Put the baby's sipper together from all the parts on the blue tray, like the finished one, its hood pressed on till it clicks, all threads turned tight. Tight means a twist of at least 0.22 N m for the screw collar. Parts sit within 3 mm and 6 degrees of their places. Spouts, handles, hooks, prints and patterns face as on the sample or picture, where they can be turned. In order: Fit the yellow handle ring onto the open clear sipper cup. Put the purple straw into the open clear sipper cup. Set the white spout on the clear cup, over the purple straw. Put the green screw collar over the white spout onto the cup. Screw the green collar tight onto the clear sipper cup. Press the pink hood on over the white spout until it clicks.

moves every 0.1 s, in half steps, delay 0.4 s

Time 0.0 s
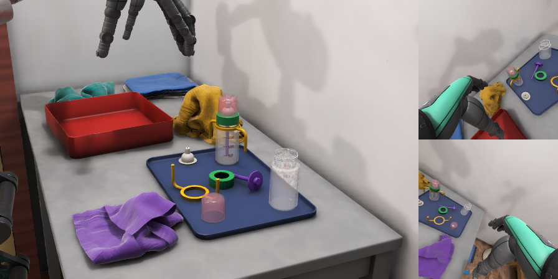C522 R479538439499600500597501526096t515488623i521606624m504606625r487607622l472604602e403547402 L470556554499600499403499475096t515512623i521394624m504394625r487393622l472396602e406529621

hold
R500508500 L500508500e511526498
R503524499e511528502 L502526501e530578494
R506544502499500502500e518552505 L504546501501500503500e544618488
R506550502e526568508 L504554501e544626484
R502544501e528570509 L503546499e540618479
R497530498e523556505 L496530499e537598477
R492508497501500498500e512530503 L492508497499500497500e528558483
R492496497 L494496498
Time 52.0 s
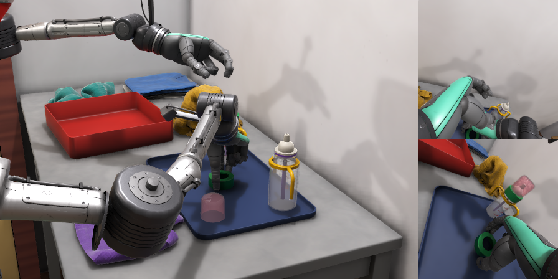C522 R510623509501600499524501597064t515507624i524587625m507587625r490540566l478539560e479585406 L506567518548543423415499447040t515481625i524425626m506426626r490459566l479461559e380558561

Li499487497m498484498r499442527l492439527
Lr500461505l495451505
Lr500482498l499473493
Lm500499500r500492498l500489495
hold
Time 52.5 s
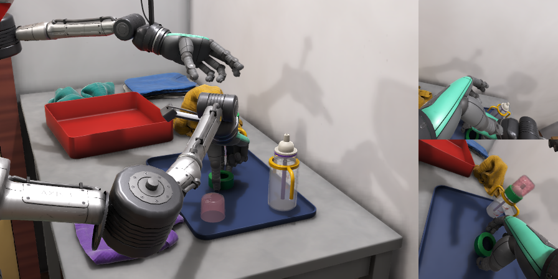C522 R510623509501600499524501597064t515507624i524587625m507587625r490540566l478539560e479585406 L506567518548543423415499447096t515510623i521395625m504397626r487412624l473424610e380558561

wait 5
Rt500501500i500498500m500499500 Lt500496501i500501500m500501500r500502500l500501501
Rt500505500i500494500m500495500 Lt500489502i500506501m500507500r500508500l500505503
R500498500500502500500 Li500510500m500512500r500513500l500509504
Rt500504500i500495500m500495500 L500500500501500498500t500493501m500512500r500512500l500508504
Rt500504500i500495500m500495500 Lt500496500i500504498m500505500r500506500l500501501
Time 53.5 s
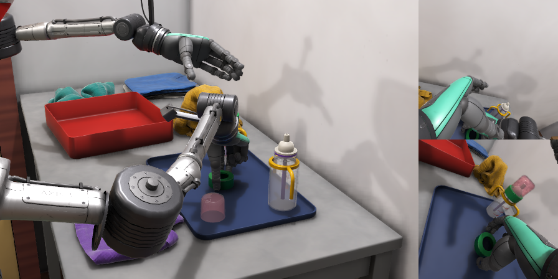C522 R510623509501600499524501597064t515507624i524586625m507587625r490540566l478539560e479585406 L506567518548543423415499447096t515512623i521397625m504394625r488393621l472397603e380558561

Rt500504500i500495500m500495500 Lt500497500i500500499m500504500r500502500l500502501
Rt500504500i500495500m500495500 Lt500501500m500501500
R498496499t500502500i500499500m500499500 Lt500496500i500503500m500503500
R500474500t501508499i499498500m500498499r500500498l501500499 Lt500499500i500501500m500501500
R504446498500498500500t501514498i499495499m500496498r500500497l501500497 L498498499499500502500t500497500i500502500m500501500
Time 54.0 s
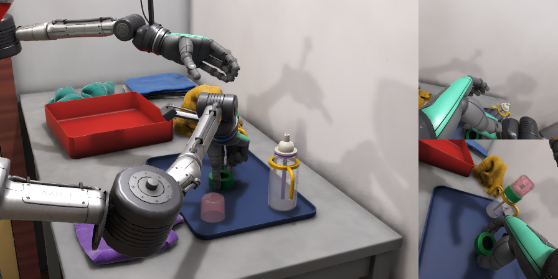C522 R510623509501600499525501597051t515513625i524579625m507579625r490540566l478539560e479585406 L506567518548543424415500447078t515500625i521409625m504407625r488408621l472405607e380558561

R514420490t501515498i499493499m500494498r500500497 L498498499i500499500
R527406477500498500500t501515498i499491499m499492499r500500497l501500497
R542404466500498500500r500500497e514450490
R554410459m500492499r500500497l501500498e511450491 L504502498e503494499
R561416454500498500500r500500497l500500498e507452493 L518510488
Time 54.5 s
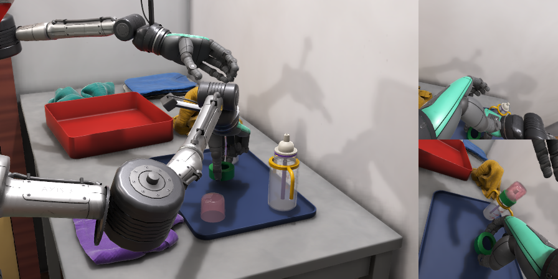C522 R511613508501600499524501597048t515515624i524578625m507578625r490540564l479539557e480581406 L506567518548543423415499447073t515497625i521410625m504409625r488408621l472407608e380558561

R563418453 L537520474
R565424449500498500500t500515498i500492499r500501497l500500498 L557538461
R566432450 L569548454
R565460452498498499500 L570558453
R559494455r499501499l500501499 L566568455
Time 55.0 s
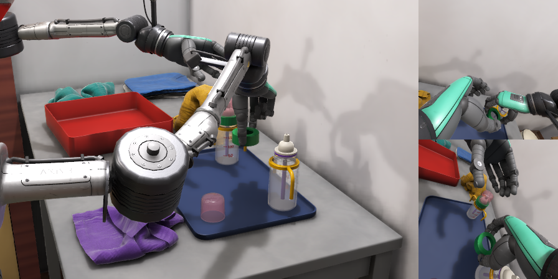C522 R525590498501600499522500597048t515515624i523577625m506577625r490540559l479539554e483568404 L509570515548543423415499447073t515497625i521409625m504409625r488408621l472407608e384557560

R536534471 L552580465e562524476
R514556490 L538588475
R500548500t501515498r500501499l500501499 L519584489
R499522502 L507570497
L499542502
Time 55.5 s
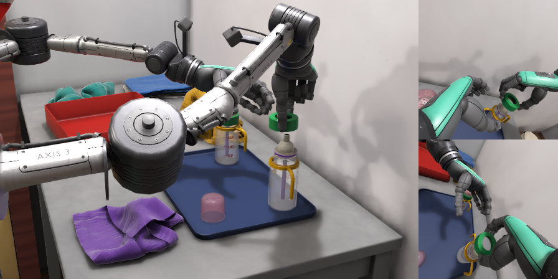C522 R539584487501600499521501598048t514515624i524577625m506578625r490541557l479540552e483562405 L526586504547543423415499447073t515497625i521409625m504409625r488408621l472407608e402561555

L497520501
hold
L500502500
hold
hold
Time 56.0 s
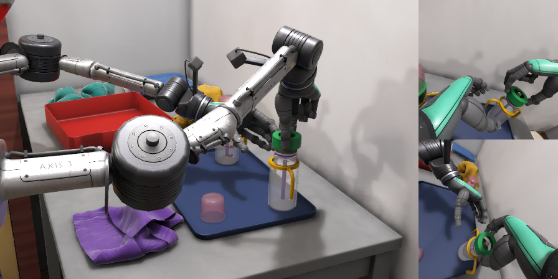C522 R540591487501600499521501598048t515515624i524577625m506578625r490542556l478541551e483566404 L528601502548543423415499447073t515497625i521409625m504409625r488408621l472407608e405569553

hold
hold
R498508496503498502500 L512510479t500499500i500502500m500502500r500503500l500502501
R496516495 L525524459t500498500m500501500
R499522494502500504500 L534532446t500493500i500505500m500502500
R501520498 L534530446t500499500i500501500m500501500
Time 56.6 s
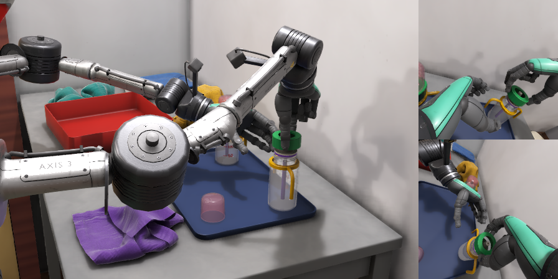C522 R540591487501600499521501598048t515515624i524577625m506578625r490542556l478541551e483566404 L528601502548543423415499447073t515497625i521409625m504409625r488408621l472407608e405570553

R500516500 L530526451500500500500i500499500
R498516499 L525524459e532522471
L518514473
L510508485
Rt502515498i498492499m500494499r500501499l500501500
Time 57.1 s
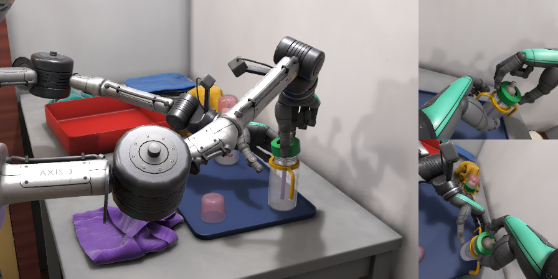C522 R539594486499600501520499598048t514515624i524577625m506577625r490542556l478541551e483569402 L535608491547543423415499447067t515493625i521413625m504411625r488411621l472409609e413578547

hold
hold
hold
hold
hold
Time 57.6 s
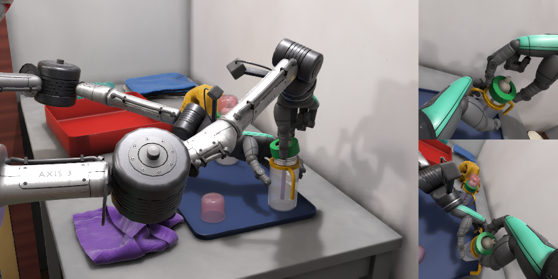C522 R539595486500600501520499598048t515514624i524577625m506577624r490543556l478542551e483570402 L538611486547543423415499447069t515495625i521411625m504411625r488411621l472409609e417581543

hold
R503502499502510508500
R506496499503518517500
R507494497503524524500
R506494499506526528500
R504494498506528528500
R504492498505526525500 L500500500
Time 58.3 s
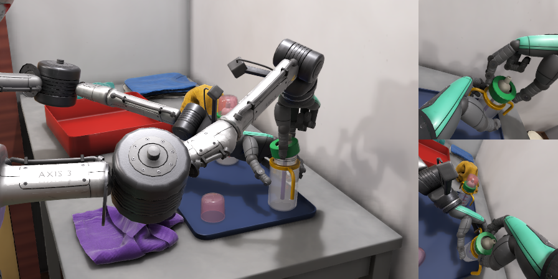C522 R539594486495600503526499596048t515514624i523577625m506577624r490543556l478542551e483569402 L538611486547543423415499447069t515495625i521411625m504411625r488411621l472409609e417581543

R503494499504516515500
R500496500501506506500
hold
hold
hold
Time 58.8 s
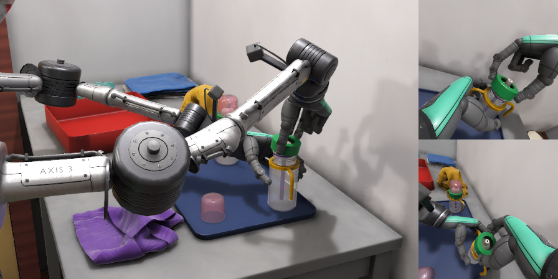C522 R540593486475596511546502589048t515514624i523577625m506577625r490543556l478542551e483568404 L539611486547543423415499447069t515495625i521411625m504411625r488411621l472409609e417581543

R497496501495500489500e503498485
R492494502492500480500
R489494502489500473500
R490498501489500476500
R494500501494500484500
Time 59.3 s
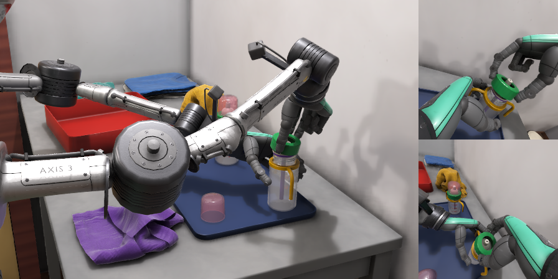C522 R540592486477597509547503588048t515514624i523577625m506577625r490543556l478542551e483568403 L539611486547543423415499447069t515495625i521411625m504411625r488411621l472409609e417581543

hold
hold
hold
hold
R501502498
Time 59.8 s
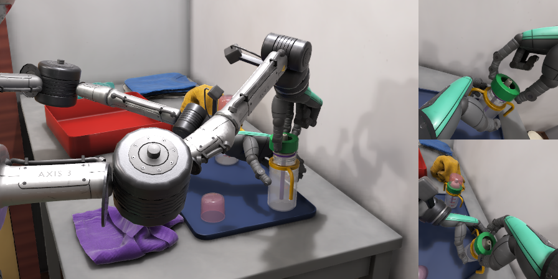C522 R539592486494600502547501588048t515514624i523577625m506577625r490543556l478542551e484569398 L538611486547543423415499447069t515495625i521411625m504411625r488411621l472409609e417581543

R501506498
R501506498
R501504498
R503502499
R504500498
hold
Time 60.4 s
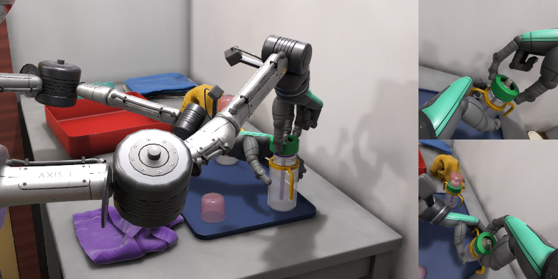C522 R539593486494600503547501588048t515514624i523577625m506577625r490543556l478542551e484569398 L538611486547543423415499447069t515495625i521411625m504411625r488411621l472409609e417581543

hold
Rt500515498i500492499m500494500
hold
hold
hold
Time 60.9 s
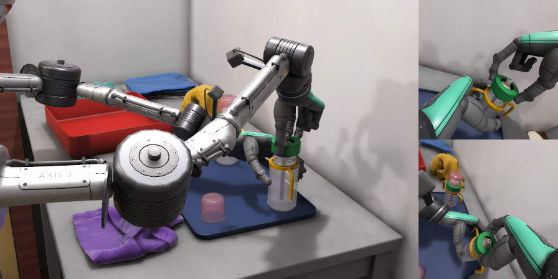C522 R540593486494600503547501588048t515514624i523577625m506577625r490543556l478542551e484569398 L538611486547543423415499447069t515495625i521411625m504411625r488411621l472409609e417581543

R497500501
R496500502497500501500
R497504501
R498508499500500500500
R498512499
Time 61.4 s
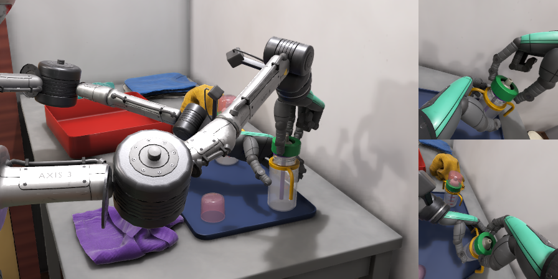C522 R540593486494600503547501588048t514515624i524577625m506578626r490543556l478542551e484569398 L538611486547543423415499447069t515495625i521411625m504411625r488411621l472409609e417581543

R500512500t502515498m500493498
hold
R500502500
hold
hold
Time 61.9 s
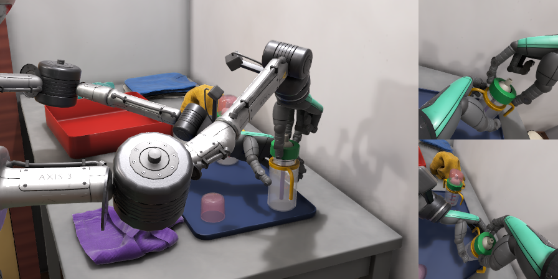C522 R539596486493600502547501588048t514515624i524577625m506578626r490543556l478542551e484570398 L538611486547543423415499447069t515495625i521411625m504411625r488411621l472409609e417581543

hold
R500500500500502500500t503523496i498488498m500490498r500500501 Lt500496500i500505500m500505500r500506500l501505501
Rt504529494i498485497m500487497
R500500500500504500500 Li500505500m500505500r500506500l500505500
R498500499500504500500t503530493i498483497m499486497 Lt500497500i500505500m500505500r500505500l500504500
R498500499500504500500r500500499 Lt500497500i500505500m500505500r500505500l500503500
R500500500500504500500 Lt500496500i500505500m500505500r500505500l500504500
R500500500500504500500 Lt500501500i500505500m500505500r500505500
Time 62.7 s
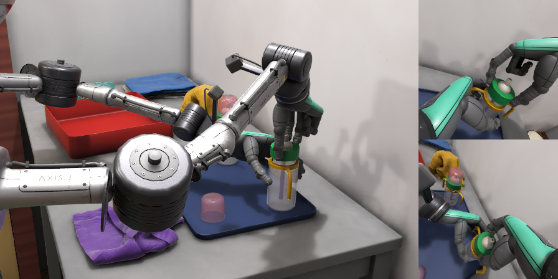C522 R540596486493600502548501588047t515515624i524577625m507577625r490543556l478542551e484571398 L538611486547543423415499447061t515492625i521415625m504415625r488416621l473414610e417581543

R498500499500504500500 Li500505500m500501500r500505500l500503500
R498500499500504500500 Lt501490499m500502499l500504500
R500500500500510500500 Lt502477497i500508499m500504499r500501500
R500500500497540501500 Lt502468494i500512498m500507498r500503500
R498500499497572501500e502488489 L500502500t502471494i500513497
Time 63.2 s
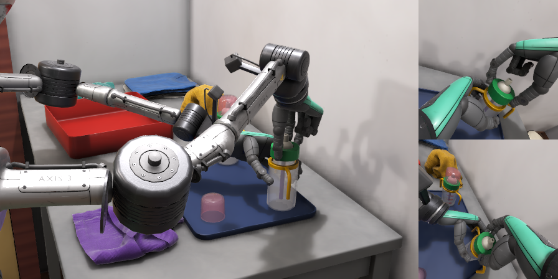C522 R539596486494600503551501586046t515515625i524576626m506576626r490543556l478542551e484571397 L538611486547543423415499447054t515491625i521422625m504421626r488423621l473420609e417581543

R497500498498588499500 Lt502470494i499516497m500511498l500503500
R498500499498592499500 Lr500505499
R497500501498594499500
R497500501498594499500
R497500501500594500500e481476576
